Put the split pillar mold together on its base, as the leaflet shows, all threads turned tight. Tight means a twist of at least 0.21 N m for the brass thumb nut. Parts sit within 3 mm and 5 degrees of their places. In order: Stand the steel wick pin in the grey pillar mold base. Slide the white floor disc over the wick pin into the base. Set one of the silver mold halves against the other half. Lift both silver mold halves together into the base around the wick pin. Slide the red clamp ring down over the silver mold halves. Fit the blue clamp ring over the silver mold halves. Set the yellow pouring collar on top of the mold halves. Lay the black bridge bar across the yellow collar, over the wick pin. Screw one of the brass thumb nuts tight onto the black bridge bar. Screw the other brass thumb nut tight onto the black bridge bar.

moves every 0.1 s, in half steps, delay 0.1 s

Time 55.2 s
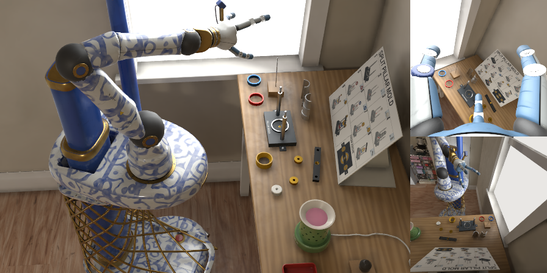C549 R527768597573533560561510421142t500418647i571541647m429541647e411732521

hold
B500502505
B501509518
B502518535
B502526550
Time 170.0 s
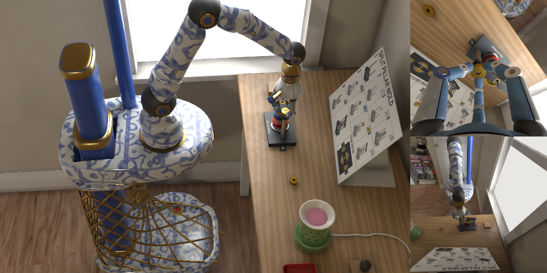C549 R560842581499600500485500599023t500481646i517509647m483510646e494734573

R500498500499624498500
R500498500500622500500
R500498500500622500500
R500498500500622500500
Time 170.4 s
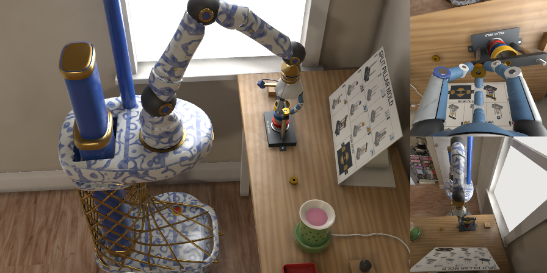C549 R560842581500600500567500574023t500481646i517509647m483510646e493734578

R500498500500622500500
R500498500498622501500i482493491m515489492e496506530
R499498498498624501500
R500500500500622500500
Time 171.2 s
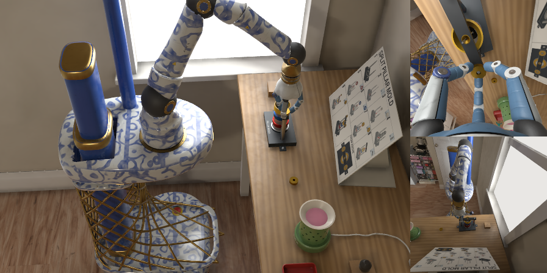C549 R561842581500600501548501412023t500481646i517509647m483510647e491737592

R497500499498622501500
R497500499500622500500
R498500501500624500500
R497500499498622501500e498524547
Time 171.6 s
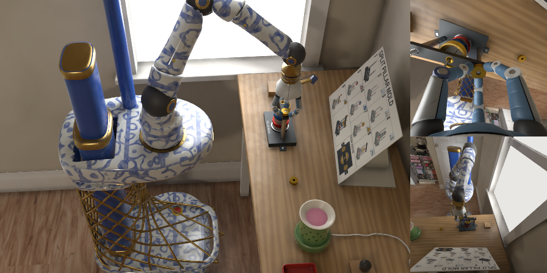C549 R561842581500600500473501404023t500481646i517509647m483510646e491740597

R498500501498622501500
R498498501498614501500t500510496i486495493m512492493
R498498501500574500500t500503499i495498498m504497498
R498500501500522500500t500499500i501500500m499500500
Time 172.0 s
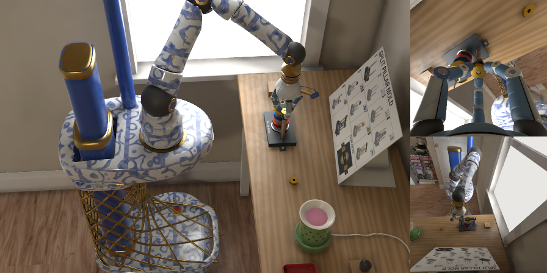C549 R561842581500600500411500455023t500480646i517509647m483510647e491745606

R498500501500458500500t500499500i501500500m499500500
R498500501500406500500t500498500i501501500m498501500
R498500501500382500500i501501500m498502500e498474460
R499498498500376500500t500495500i505503500m495503500
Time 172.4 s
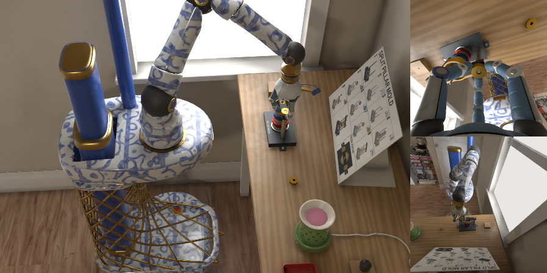C549 R560842581500600500434500425028t500478647i519511647m481511647e491743604

R500498500500376500500t500493500i508505499m494504500
R500500500503378501500
R499500498503376501500i503502500
R502498499500376500500e502488467
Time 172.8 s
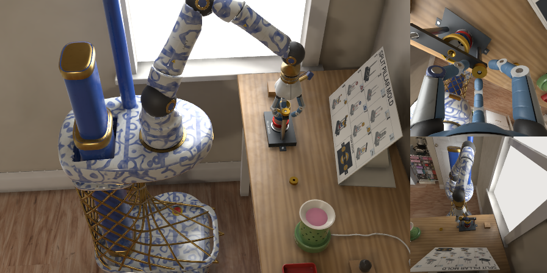C549 R560842581500600500529500404043t500471647i527515646m475515647e491737592

R500498500500378500500
R500500500500378500500
R499500498503378501500
R500500500501376502500
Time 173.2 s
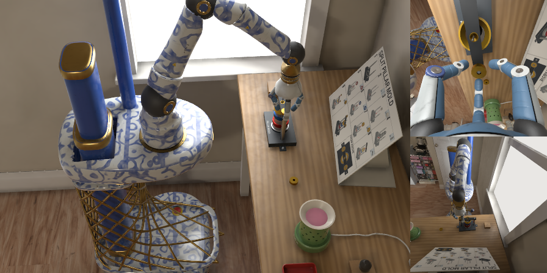C549 R560842581500600500588500452043t500471647i526515647m475515647e492736587

R500498500500376500500
R500498500500378500500e503496480
R500500500501378502500
R500500500501380502500
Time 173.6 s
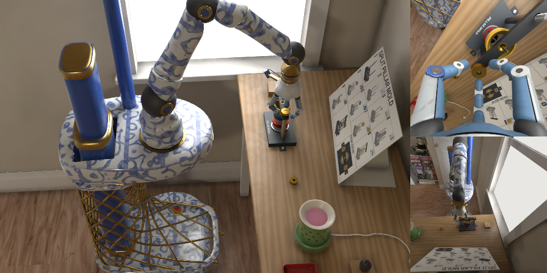C549 R560842581500600500587500549043t500471647i526515647m475515647e493734581

R502500499502378499500
R500498500502378499500
R500500500500378500500
R500500500500378500500
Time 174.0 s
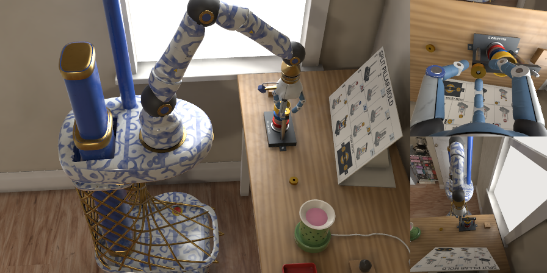C549 R560842581500600500518500598043t500471647i526515647m475515647e493734575

R500500500500376500500
R500498500500376500500e502500487
R500498500500378500500
R500500500500378500500t500503500i497498500m503498500
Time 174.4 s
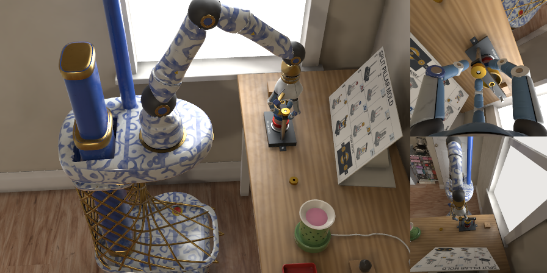C549 R560842581500600500442500582043t500471647i526515647m475515647e494733573

R499500498500378500500t500505500i495497500m504497500
R499500498501386502500t500505500i495497500m504497500
R500500500500426500500t500505500i495497500m505497500
Rt500505500i495497500m505497500
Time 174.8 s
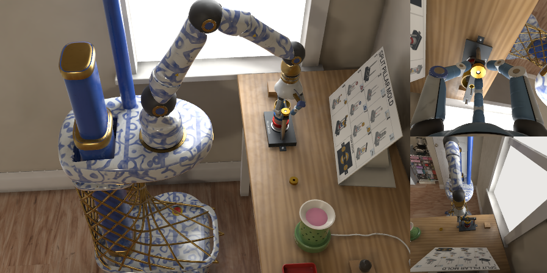C549 R560842581500600500401500512033t500476647i522512647m478512647e494733568

Rt500505500i495497500m505497500
Rt500503500i495497500m505497500
R500500500501508502500t500502499i498499499m502499499
R500500500500550500500t500507497i492495496m508495496
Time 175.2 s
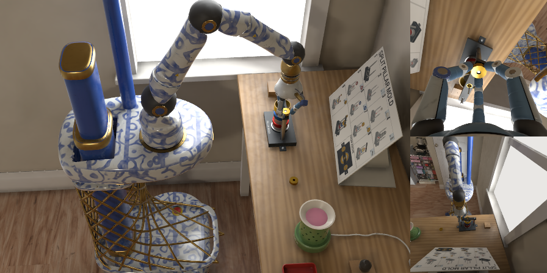C549 R560842581500600500400500508026t500479647i518510648m482510648e494733568

R500500500500594500500t500512494i486492492m514492492
R497498499500618500500t500514493i482491490m517490490
R499498498500622500500t500514494m516490491
R498498501500624500500i483492491e497500527
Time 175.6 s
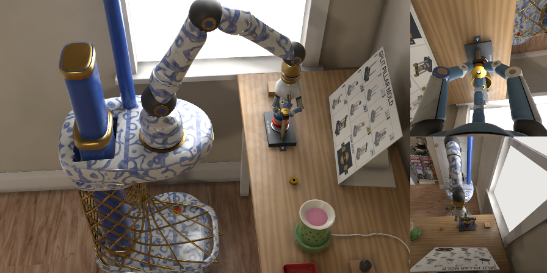C549 R560842581500600500427500568023t500480646i517509646m483510646e494733570

R498498501498624501500
R498498501498622501500t500513494
R498498501500622500500
R498498501500622500500
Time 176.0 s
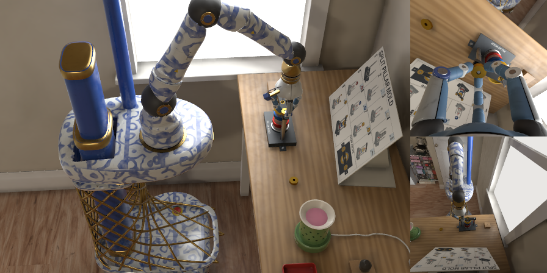C549 R560842581500600500517500598023t500480646i517510646m483509646e493734576

R498498501500624500500
R498498501498622501500
R498498501498622501500
R498498501500622500500e496506530
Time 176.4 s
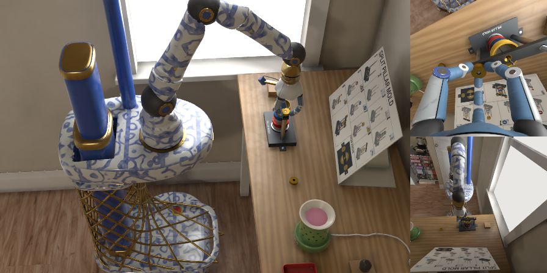C549 R560842581499600500588501547023t500480646i517510646m483509646e493734580

R498498501499622498500
R498498501500624500500
R500498500500624500500
R500498500500622500500i484490491
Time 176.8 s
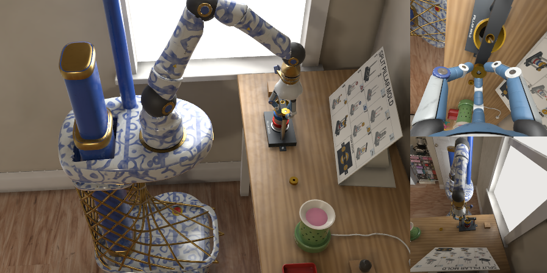C549 R560842581500600501596500471023t500480646i517510646m483509646e492735585

R500498500498622501500
R500498500498622501500e496512539
R500498500499622498500
R498498501499624498500
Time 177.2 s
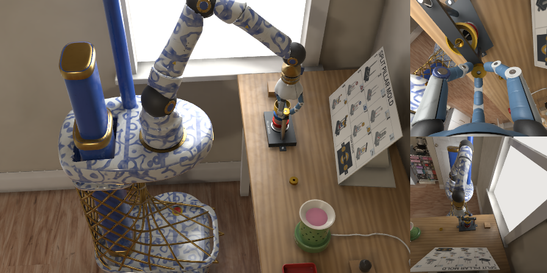C549 R560842581500600500529500404023t500480646i517510646m483509646e491738593

R500498500500624500500
R500498500498620501500
R500498500498622501500e499526548
R500498500500622500500
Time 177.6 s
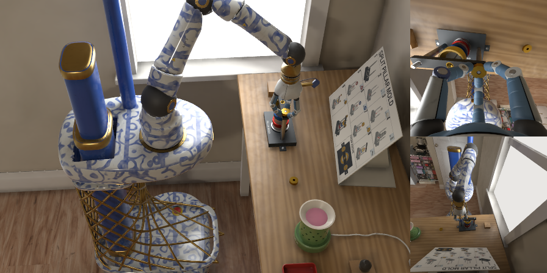C549 R560842581500600500453500412023t500480646i517509646m484509646e491740599

R500498500499616498500t500510496i487493494m512493494
R499498498498574501500t500503499i496497498m504498498
R499498498498522501500t500499500i501500500m499500500
R499498498500458500500t500499500i501501500m499500500
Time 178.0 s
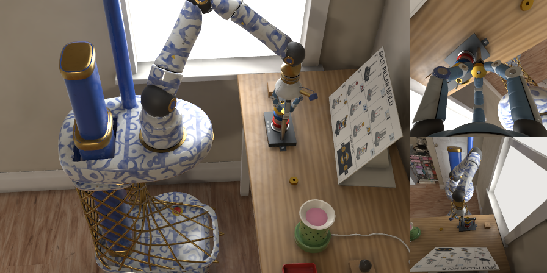C549 R560842581500600500409500460025t500479647i518509647m483510647e491746607

R497500499500406500500t500499500i501501500m499500500
R500500500500382500500t500498500i502501500m499502500
R500500500500378500500t500494499i505503499m495504499e500478459
R500498500503376501500t500492500i507504500m493504500
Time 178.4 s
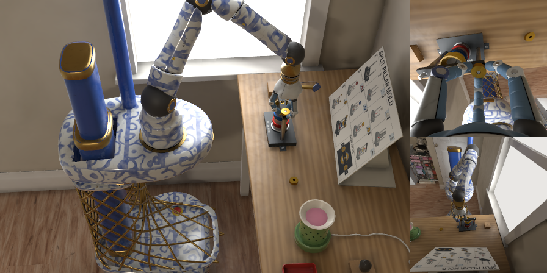C549 R560842581500600500452500412029t500477647i520511647m481511647e491742601

R499498498503378501500t500495500i505503500
R502498499500378500500
R500500500500376500500
R500500500500378500500
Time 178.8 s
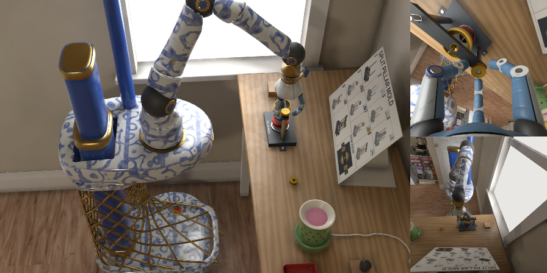C549 R560842581500600500540500408042t500471647i526514647m475514647e491738593

R500500500503380501500e503490473
R500498500503380501500
R500500500500376500500
R499500498500378500500
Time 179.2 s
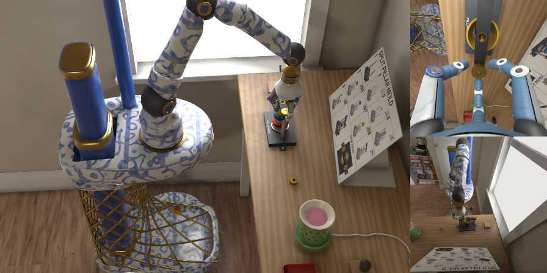C549 R560842581500600500599500484042t500471647i526514647m475514647e492735584

R500498500501378502500
R500498500501378502500
R500500500500376500500
R500500500502376499500
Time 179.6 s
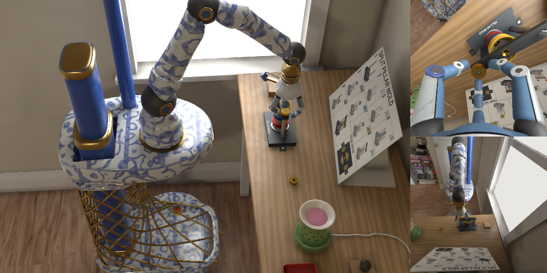C549 R560842581500600500581500558042t500471647i526514647m475514647e493734580

R500500500501378502500e503498485
R500500500501378502500
R500500500500376500500
R500498500502378499500
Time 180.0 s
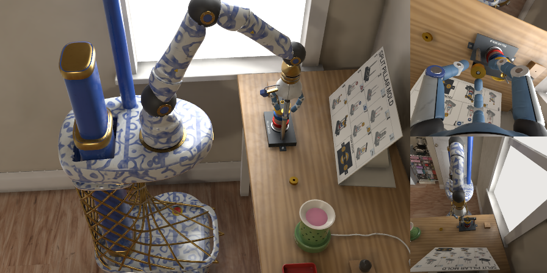C549 R560842581499600500506500600042t500471647i526514647m475514647e494734576

R500498500500378500500
R500500500500378500500
R500500500500376500500t500503500i497499500m503499500
R500500500500378500500t500505500i495498500m505498500
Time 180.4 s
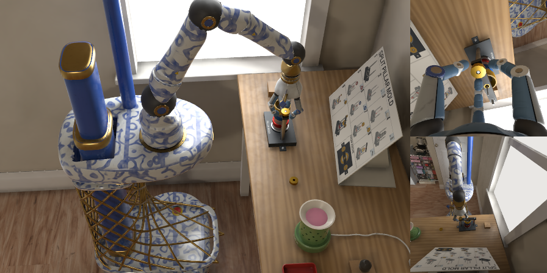C549 R560842581500600499419500558042t500472647i525514647m475514647e494733570

R500500500501386502500t500505500i495497500e500500488
R500500500501426502500t500505500i495497500m505497500
Rt500505500i495497500m504497500
Rt500505500i495497500m504497500
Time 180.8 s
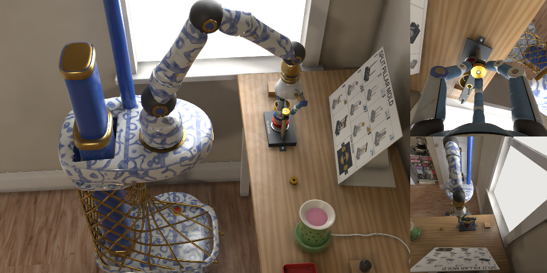C549 R560842581500600499400500507028t500478647i519511647m481511647e495733568

Rt500505500i495497500m505497500
R500498500502508499500t500503499i496498498m504498498
R499500498500550500500t500507497i490494495m510494495
R499500498500594500500t500512494i484491491m515491491
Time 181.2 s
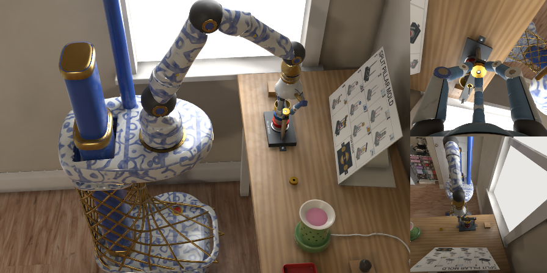C549 R560842581500600500402500522025t500480647i517510647m482511647e494733569

R500500500499616498500t500513493i483491490m516490490
R500498500499622498500i484491491m516490491
R500498500500622500500
R500498500500622500500m515490492
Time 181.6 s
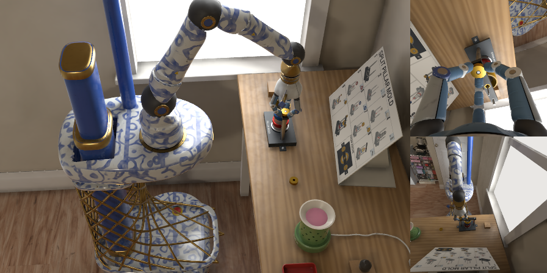C549 R560843581500600500444500583023t500480646i517510646m483510646e494733571

R499498498498622501500
R499498498498624501500e497502527
R499498498500624500500
R497498499500622500500
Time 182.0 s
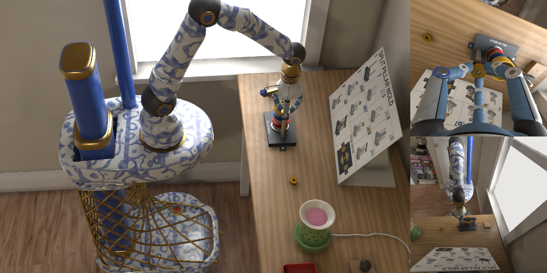C549 R560843581500600500529500596023t500480646i516510646m483510646e494734576

R497498499500622500500
R498498501498622501500
R498498501498622501500t500512495i485490492m515489492
R498498501500622500500e495506528
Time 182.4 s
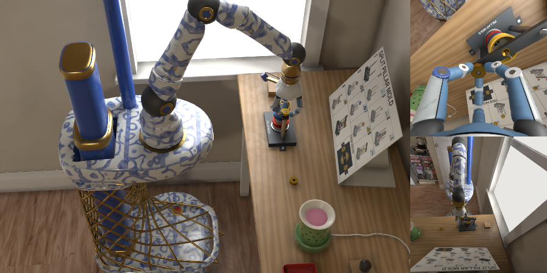C549 R560843581500600500593500537023t500480646i516510646m483511646e493734580

R497498499500622500500
R498498501500620500500
R498498501500620500500
R498498501498624501500
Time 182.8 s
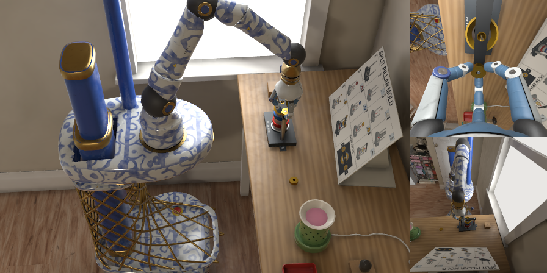C549 R560843581500600501582500443023t500480646i516510646m483510646e492736587

R498498501498624501500e496512539
R498498501498622501500
R498498501499622498500m514488491
R498498501499622498500
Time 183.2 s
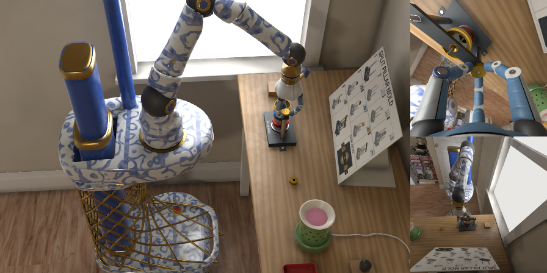C549 R560843581500600500506500400023t500480646i517510646m483510646e491739595

R498498501500622500500e497520545
R499500503500622500500
R499498503498622501500
R500498500498616501500t500510496i488493494m511492494
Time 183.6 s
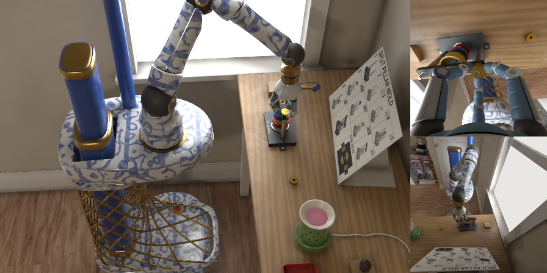C549 R560843581501600500435501424023t500480646i517510646m483510646e491742602

R500498500500576500500t500503498i496498498m504497498
R500498500500524500500t500499500i501500500m499500500
R500498500500458500500t500499500i501501500m499500500
R500500500500406500500t500498500i501501500m498500500
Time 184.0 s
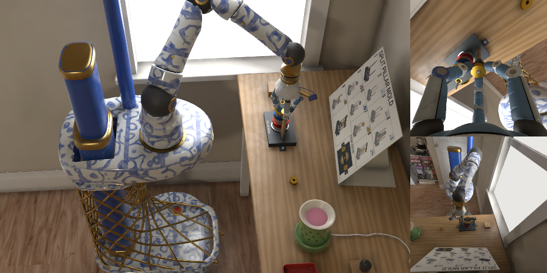C549 R560843581500600500410500456026t500479647i518510647m482511647e491746607

R500500500500380500500t500498500i502500500m498501500
R500500500500378500500t500494500i505501499m495503500
R500498500500378500500t500493500i506503500m494504500e502480462
R499498498501378502500t500495500i505503500
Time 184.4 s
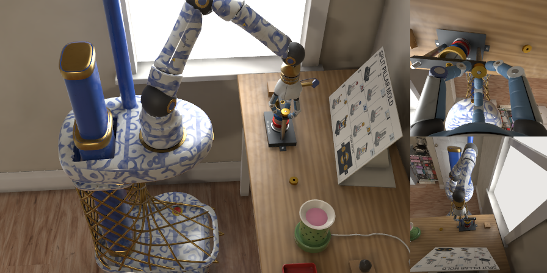C549 R560843581500600500474500404034t500474647i521512647m479512647e491740599

R500500500503378501500m497502500
R500500500502378499500
R499498498502378499500
R500498500500378500500
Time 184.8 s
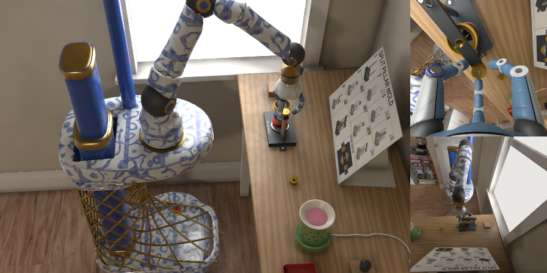C549 R560843581501600500559500419042t500471647i525514647m475514647e492737591

R502500499500380500500e503496476
R500500500501378502500
R500500500501376502500
R500498500500376500500
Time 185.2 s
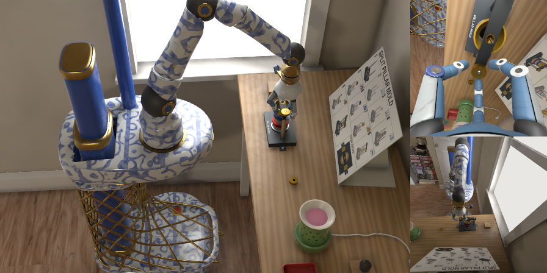C549 R560843581500600500600500495042t500471647i525514647m475514647e492735585

R500500500500378500500
R500500500501378502500
R500498500501380502500
R500498500502378499500
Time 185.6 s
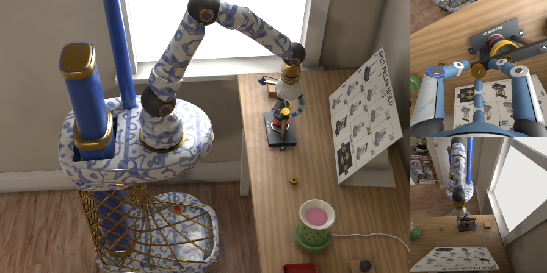C549 R560843581499600500558501581042t500471647i525514647m475514647e493734577

R500500500502376499500e502498483
R500500500500378500500
R500500500500380500500
R499500498500376500500
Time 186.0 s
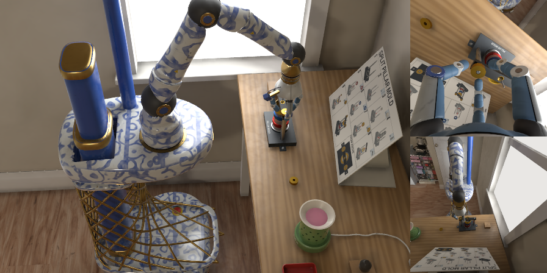C549 R560843581500600500483500599042t500471647i525514647m475514647e494734575

R500500500500378500500
R500498500500378500500t500503500i497499500m502499500
R500498500500378500500t500505500i495497500m504498500
R500500500501386502500t500505500
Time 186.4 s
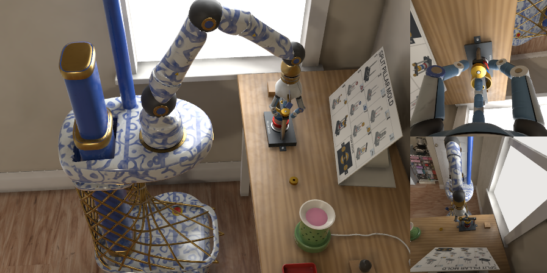C549 R560842581500600500413500549040t500472647i524514647m476514647e494733570

R500500500501428502500t500505500i495497500m504498500
R500500500500472500500t500505500i495497500m504497500
Rt500505500i495497500m504497500
Rt500505500i499500500m504497500
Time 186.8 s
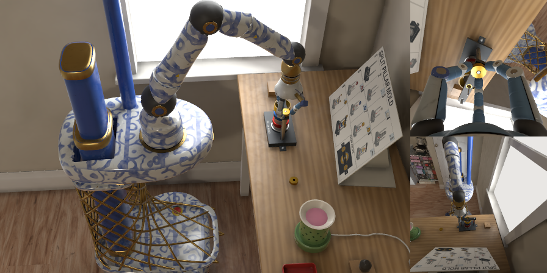C549 R560843581500600499400500507028t500478647i519511647m480511647e495734567

R500500500500508500500t500500499m505498500
R500500500500546500500t500504498i493496497m505498498e497498515
R500500500500588500500t500514493i481489490m515491491
R500500500500608500500t500521490i473485483m523485484
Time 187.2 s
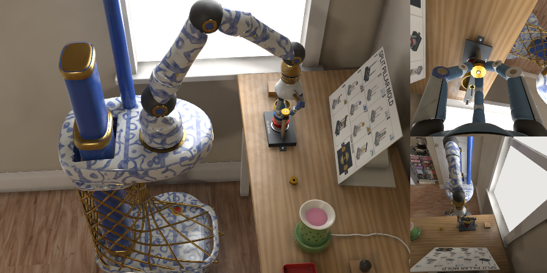C549 R560843581500600500404500529025t500479646i518510647m484511647e495733568

R500498500500610500500t500526486i468482477m528481479
R500498500499612498500t500528484i466481474m530479476
R500498500499614498500t500529483i466480473m531479474
R500498500500612500500
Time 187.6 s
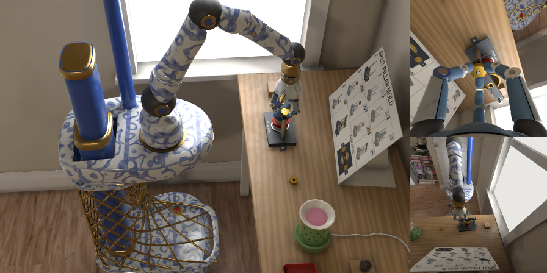C549 R560843581500600500465500594021t500481646i516510646m485511646e494733573

R499498498501612502500m530478475
R499498498500612500500
R500498500498612501500e496502525
R500498500498612501500
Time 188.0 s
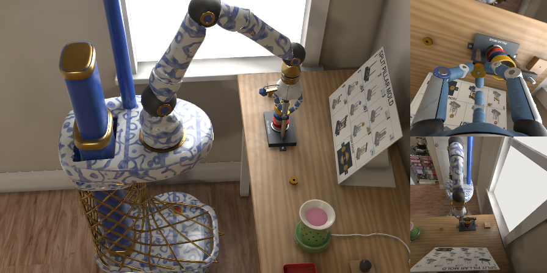C549 R560843581500600500535500594021t500481646i516510646m485511646e494734575

R499498498500612500500
R497498499500598500500
R497498499500586500500i467479473m530477474
R497498499500578500500
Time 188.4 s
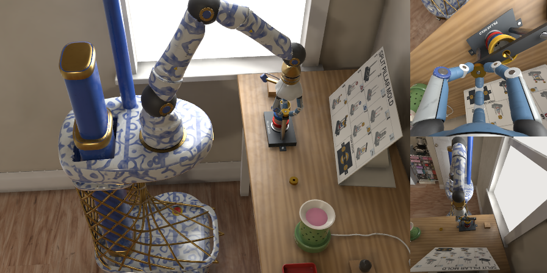C549 R560843581499600500590500544021t500481646i516510646m485511646e493734580

R497498499500576500500
R497498499498576501500e496504523
R498498501498576501500
R498498501500576500500i465481473m528475475
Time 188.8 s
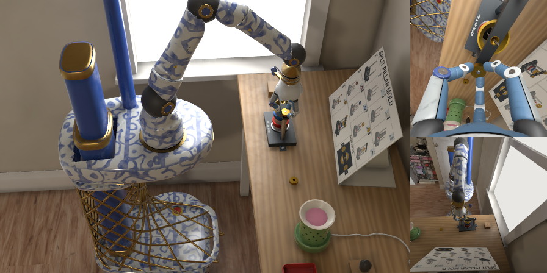C549 R561843581500600500600500490021t500481646i517508646m486512645e493735583

R498496501499574498500m527474475
R496496502499558498500
R499498503500538500500i464483473m525472475
R499498503500528500500
